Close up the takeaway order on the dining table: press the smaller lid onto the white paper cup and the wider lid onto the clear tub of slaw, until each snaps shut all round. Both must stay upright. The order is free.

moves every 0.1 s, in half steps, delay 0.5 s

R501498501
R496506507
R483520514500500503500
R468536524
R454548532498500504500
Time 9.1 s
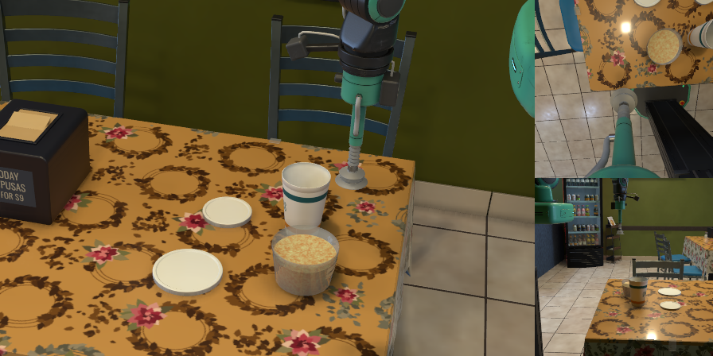C532 R536664509500600500522500598040e584540540

R444558539
R438564542498500504500
R436564543
R435564545500500506500
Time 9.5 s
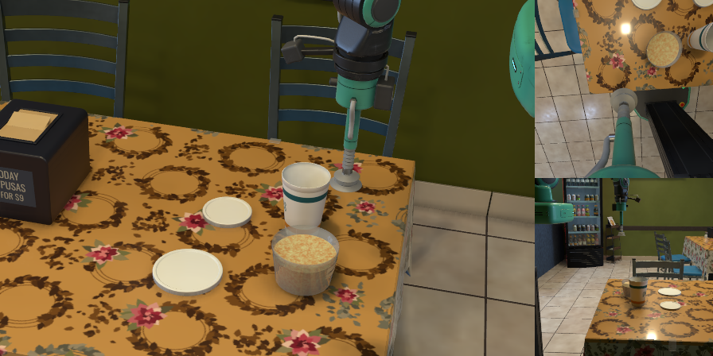C532 R532669511499600501522500598040e580543540

R435564545
R435564545500498506500
R434562543
R435562545500500506500
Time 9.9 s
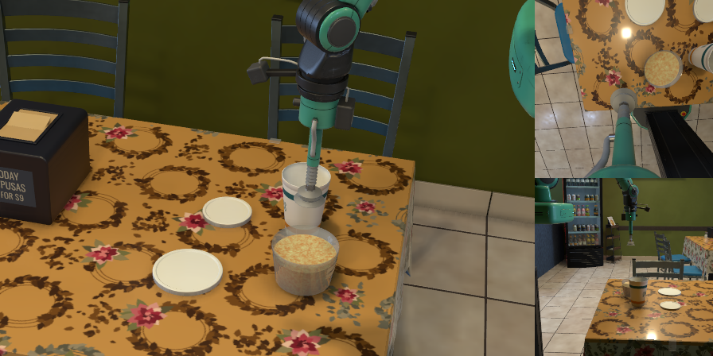C532 R517684521498600500522501598040e569554542

R435562545498500507500
R435564545
R435564545500500506500
R436564543500500506500
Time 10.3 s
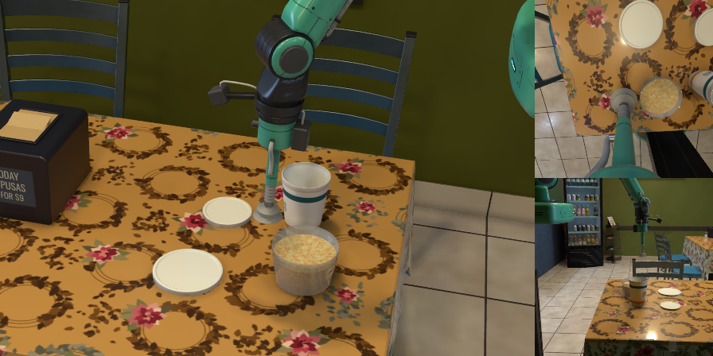C532 R505696529496600500521501598040e558568545

R444560539500500506500
R452552534500500506500
R464538526500500506500
R475526518498500507500
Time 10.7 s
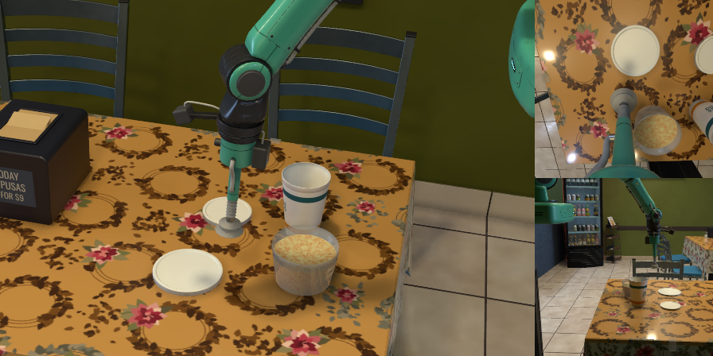C532 R491710538494600499521502598040e550585551

R487514509
hold
R500498503
hold
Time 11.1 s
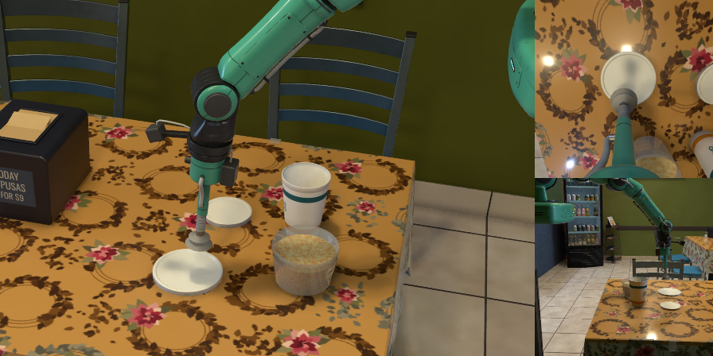C532 R480722546491600499521503598040e548603555

hold
hold
hold
R504496502
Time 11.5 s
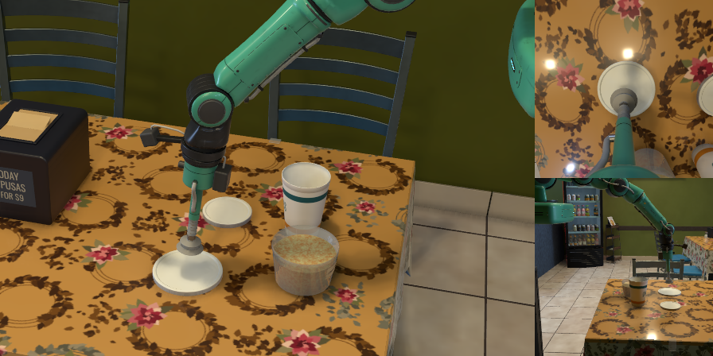C532 R478724547489599498521504598040e548606556

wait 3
R500516503
R496536504501500501460
R497548506500500503500
R498546504
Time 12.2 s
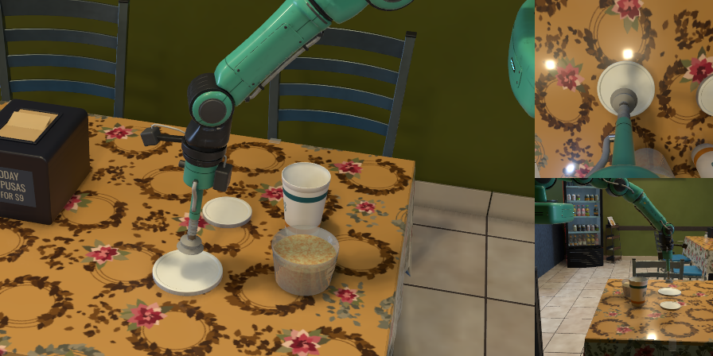C532 R478723547489599498521504598040e548606556

R500536503
R501524501
R501514501
R503510500
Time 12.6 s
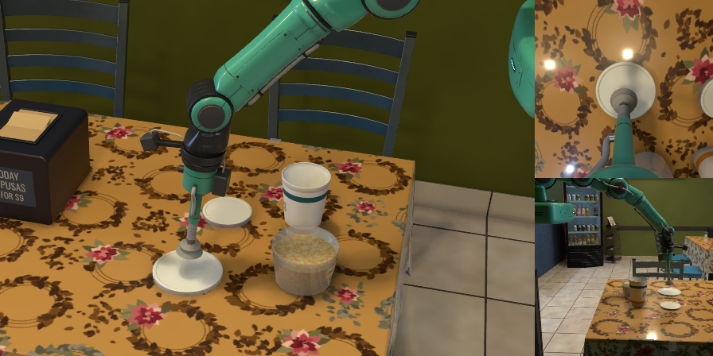C532 R477729547489599499521503598040e548614556

R503512500
hold
hold
R504494502
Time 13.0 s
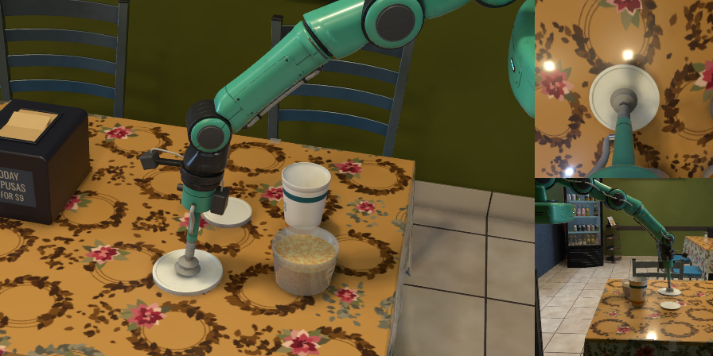C532 R477735547488599498521504598000e550623557

R507476502
R508446500
R520428501500500503500
R535416503498500504500
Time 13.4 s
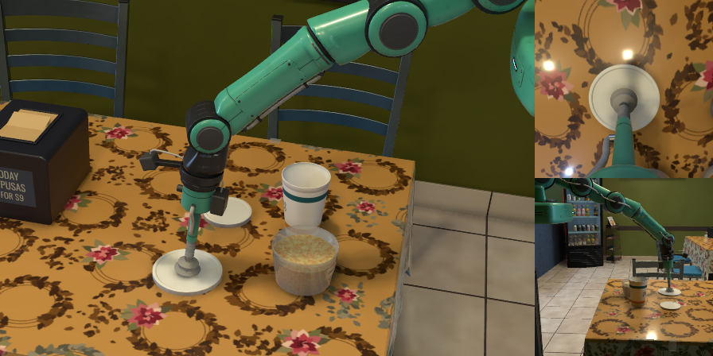C532 R477735547489599498521504598000e551624557

R554418502
R568422502
R583432501499500499500
R593450500
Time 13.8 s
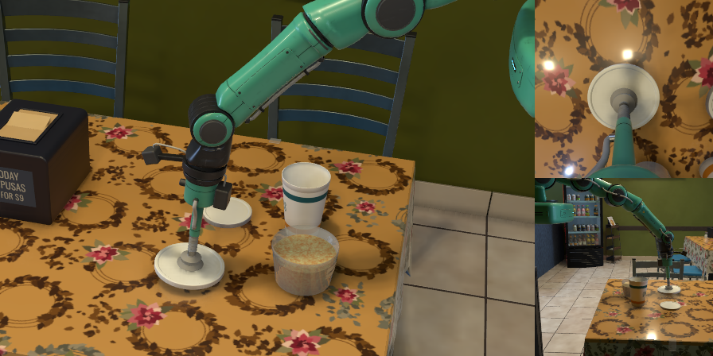C532 R478728547487599498521504598000e548606556

R599468500500500500500
R592490502500500500500
R578508501
R555518503499500501500
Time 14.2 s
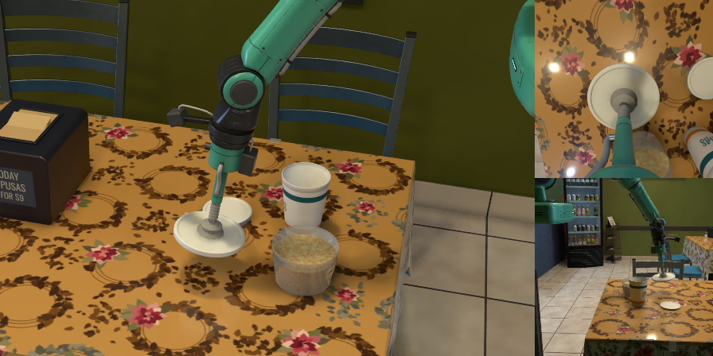C532 R491712547485599498521506598000e552580556

R532518502
R516510502
hold
hold
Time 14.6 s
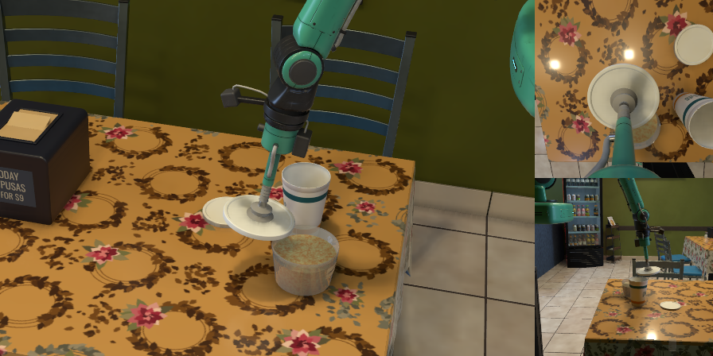C532 R511707547484599497521506598000e558569555

hold
hold
hold
R497502503
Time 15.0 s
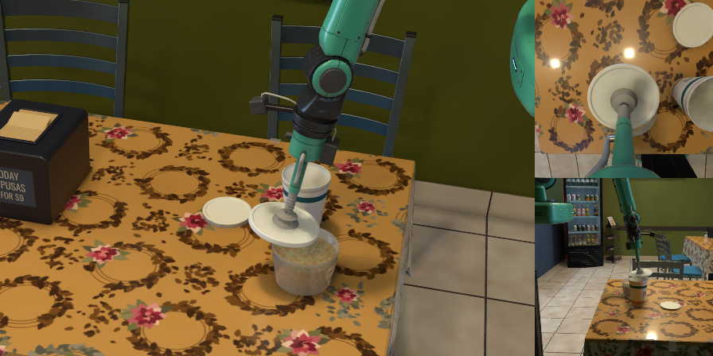C532 R517710547483598497521507598000e559569555

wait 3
R516500502
R531502501
R540504501
R540506501
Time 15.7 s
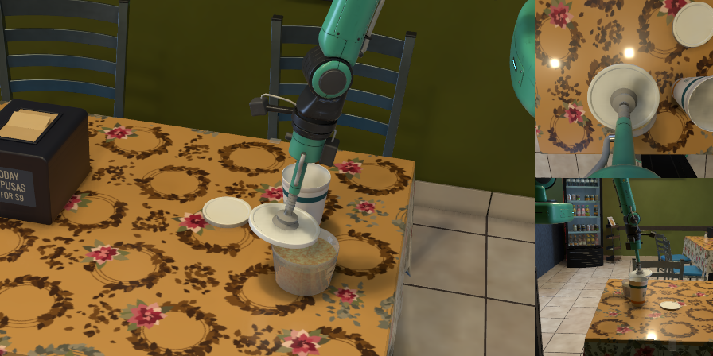C532 R517710547483598497521507598000e559569555

R531512501
R518516502
R507518502
R501518501
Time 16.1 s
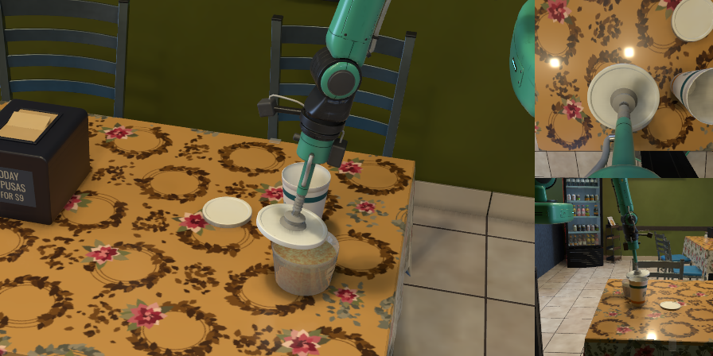C532 R522710547483598497521507598000e560568554

R500516503
R499514501
R494510500
R489506500499500499500
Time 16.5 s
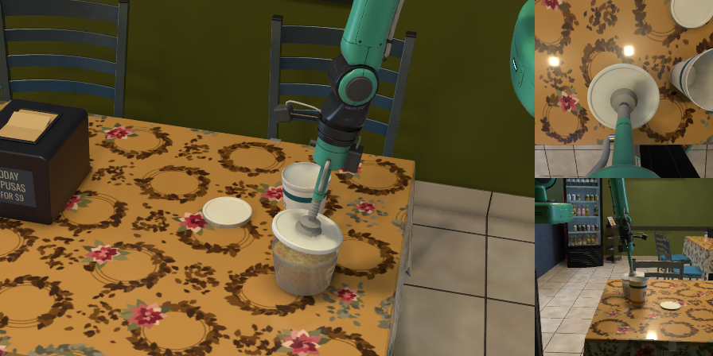C532 R527713547483598497521507598000e560570553

R489506500502500490500
R489508500503500483500
R493512501505500479500
R496516501503500480500
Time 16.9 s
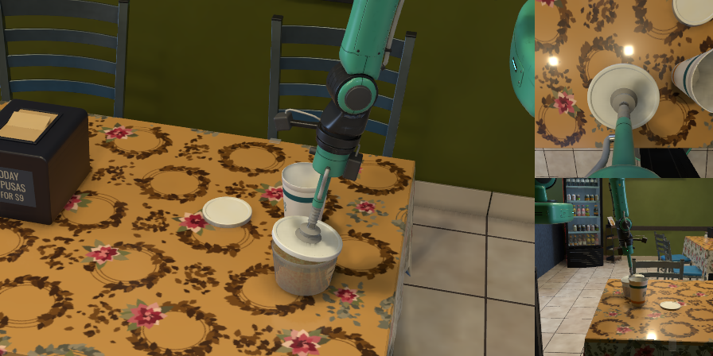C532 R526716547483598497521507598000e559573553

R499520501502500487500
R499524501
R501522501
hold
